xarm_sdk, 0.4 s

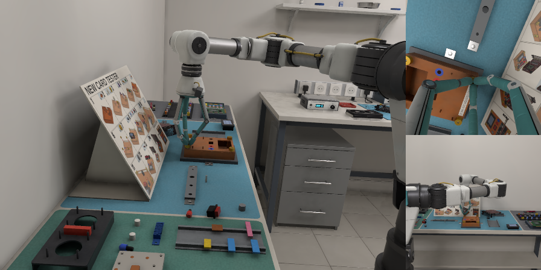R 486 -416 60, 1 0 -100, 92 -39 1, 3, tips 0 -8 199, 7 3 199, -7 4 199. Base. Camera 647 548 398, -20 -93 -31, -98 19 6
arm.set_servo_cartesian([485.8, -416.0, 60.2, 179.7, 0.0, 66.8])
arm.set_gripper_position(15)
arm.move_thumb(0.0, -8.5, 199.3)
arm.move_index(6.6, 3.1, 198.5)
arm.move_middle(-7.1, 3.8, 198.6)
base.move(0.0, 0.0, 0.0)

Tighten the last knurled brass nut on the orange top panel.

arm.set_servo_cartesian([485.3, -416.4, 54.9, 180.0, -0.1, 7.9])
arm.set_gripper_position(0)
arm.move_thumb(0.0, -1.8, 196.7)
arm.move_index(-0.3, -0.9, 195.5)
arm.move_middle(-0.1, -0.2, 195.6)
